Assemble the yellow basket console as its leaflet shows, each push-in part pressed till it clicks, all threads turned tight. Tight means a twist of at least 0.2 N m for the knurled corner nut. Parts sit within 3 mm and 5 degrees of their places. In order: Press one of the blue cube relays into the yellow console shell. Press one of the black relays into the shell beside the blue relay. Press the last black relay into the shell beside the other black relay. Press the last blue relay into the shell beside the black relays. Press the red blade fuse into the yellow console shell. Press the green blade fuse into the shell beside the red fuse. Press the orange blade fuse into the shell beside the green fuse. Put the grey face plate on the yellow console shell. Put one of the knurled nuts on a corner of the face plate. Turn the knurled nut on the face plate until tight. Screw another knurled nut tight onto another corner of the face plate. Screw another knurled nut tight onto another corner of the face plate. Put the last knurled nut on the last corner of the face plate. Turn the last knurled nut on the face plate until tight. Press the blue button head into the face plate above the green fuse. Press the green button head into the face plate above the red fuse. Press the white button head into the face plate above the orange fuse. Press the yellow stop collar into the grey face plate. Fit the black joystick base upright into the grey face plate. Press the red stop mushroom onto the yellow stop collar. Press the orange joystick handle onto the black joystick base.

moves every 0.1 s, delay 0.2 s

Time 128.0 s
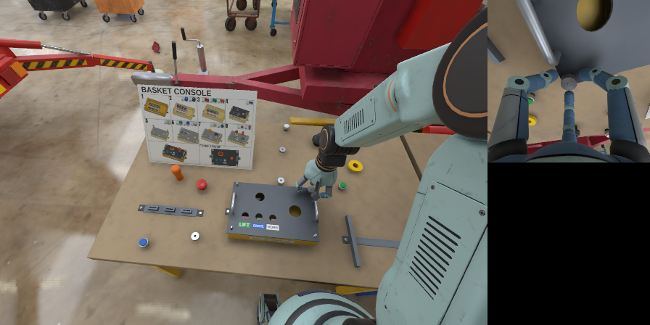C555 R558655330500600500441500581039t500473647i524513646m477514647e555520282

R490487538500520500500m499500500
R486497551500529500500
R484504557500533500500
R483509559500534501500
R484512557501533501500
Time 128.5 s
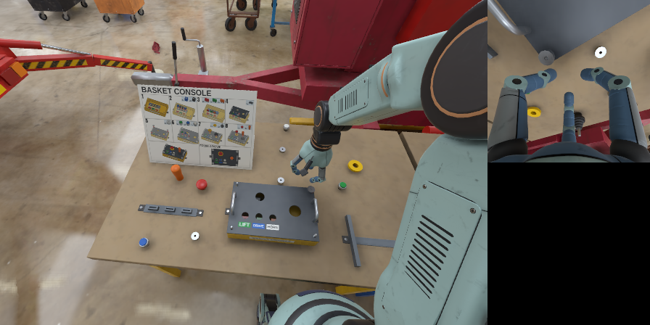C555 R554648345501600500465500594043t500470646i526515646m474515646e553522285

R484515558501534500500
R484518556501533500500
R487520545501527500500
R491521532502519500500
R495514518502510500500
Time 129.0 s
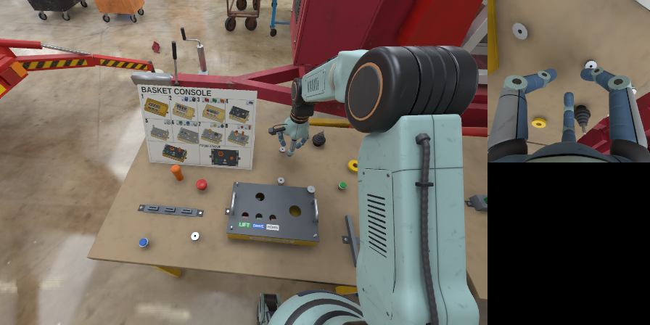C555 R545654377500600499528501596044t500470646i526515646m474515647e549543306

R498506507
hold
R501500500
hold
hold
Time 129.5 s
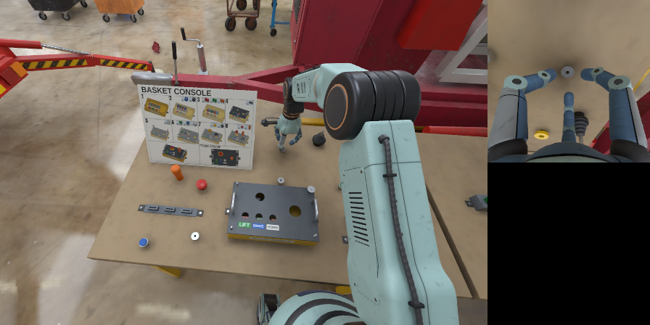C555 R543660386500600500545500589044t500470646i526515646m474515647e548553312

R500511499
R500522498
R500524498
R500520499
R500511500
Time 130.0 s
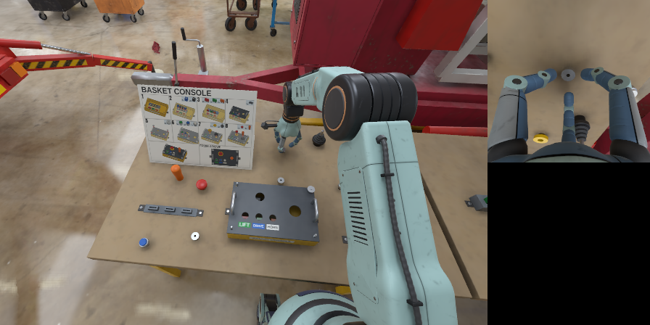C555 R543665386500600500545500589044t500470646i526515646m474515647e548555313

R500504500
hold
Rt500505500i496498500m504497500
hold
Rt500505500i496498500
Rt500505500i496498500m504498500
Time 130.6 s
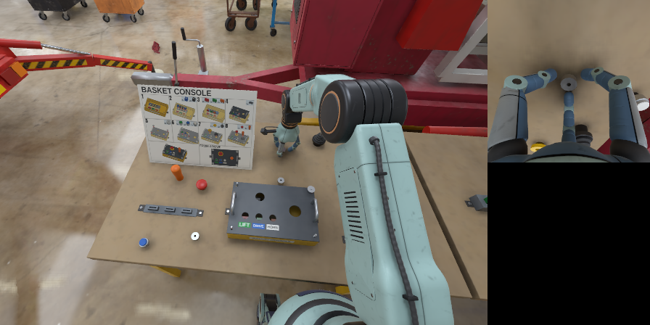C555 R543671385500600500545500589042t500471646i525515646m475515646e547558314

Rt500505500i496498500m504498500
Rt500505500i496498500m504498500
Rt500505500i496498500m504498500
Rt500505500i496498500m504498500
Rt500505500i496497500m504498500
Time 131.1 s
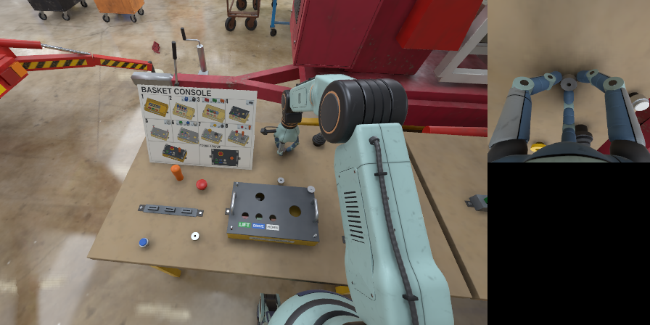C555 R543671385500600500545500589027t500480646i519511646m481511646e547558314

Rt500501500i499499500m501499500
Rt500506497i492495496m508495496
Rt500512494i485491492m515491492
Rt500515491i481489488m519489488
Rt500515492m518490489
Rt500514493i482489489
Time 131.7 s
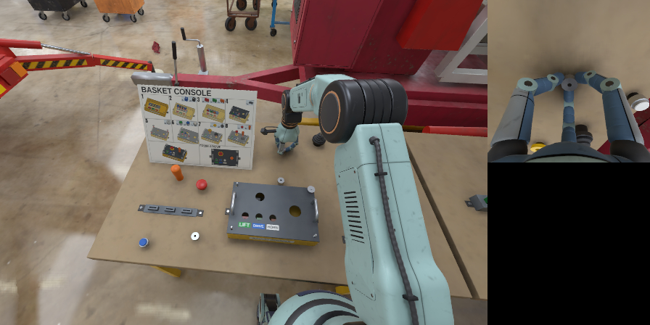C555 R543671385500600500545500589020t500484646i516510646m484509646e548558314

Rm517490490
hold
R500498499
R502487497
R504476492
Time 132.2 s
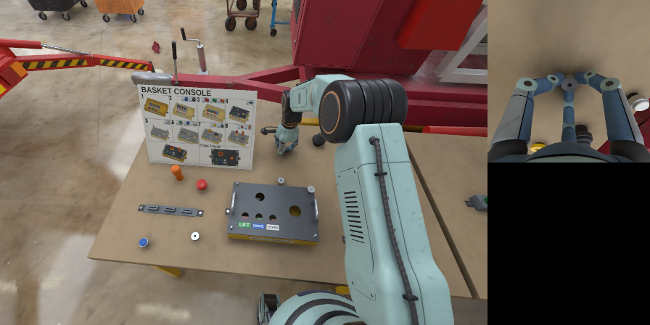C555 R543671385500600500545500589019t500484646i516510646m485509646e547558314

R504470478
R500469464499500501500
R490469456
R480470452
R472472453
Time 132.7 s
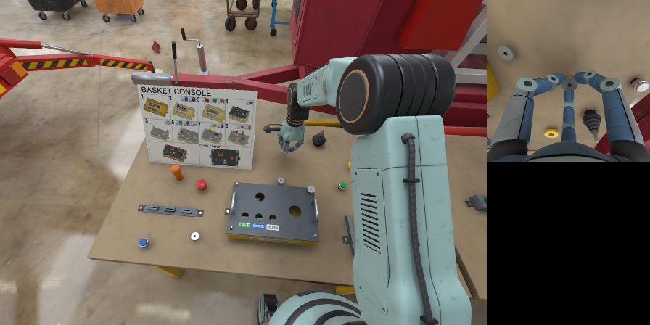C555 R543657374499600500545500589019t500484646i516510646m485509646e548544306

R466475454
R463479456
R459481458499500501500
R454486461
R451492464
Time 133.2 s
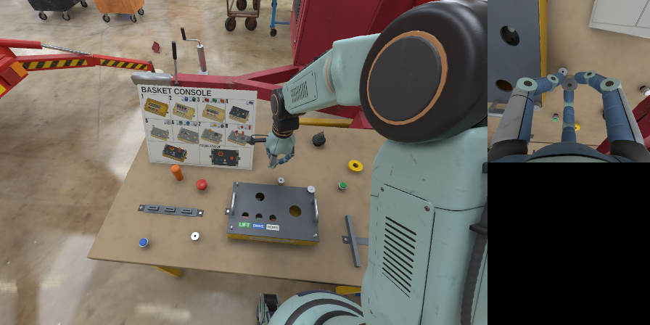C555 R526643349499600501545500589019t500484646i516510646m485509646e543525287

R450502472
R452511482499500501500
R462519494
R473521503
R487513504
